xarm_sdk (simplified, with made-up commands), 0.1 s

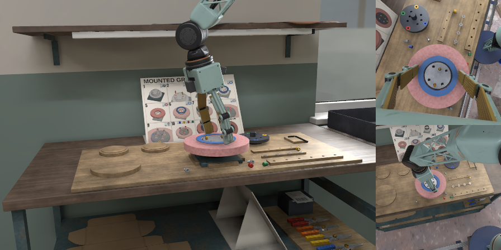R 583 503 99, 5 -25 -97, -99 -16 -1, 133. Base. Camera -508 852 381, 95 -21 -21, -23 -97 -3
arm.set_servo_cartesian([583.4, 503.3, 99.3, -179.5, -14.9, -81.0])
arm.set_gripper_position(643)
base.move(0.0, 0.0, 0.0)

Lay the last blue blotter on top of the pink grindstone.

arm.set_servo_cartesian([583.4, 503.3, 99.3, -179.5, -14.9, -80.8])
arm.set_gripper_position(626)
base.move(-0.1, 0.0, 0.0)
